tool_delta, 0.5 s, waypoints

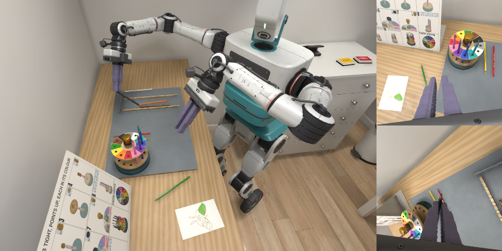R -319 603 825, -9 83 -55, 47 52 71, 7. L -19 554 534, -50 83 -27, -48 0 88, 13. Base. Camera 1640, 1 71 70, 100 -2 0

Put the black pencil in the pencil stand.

R423425514525505436493 L500500500500500500500 B500500500
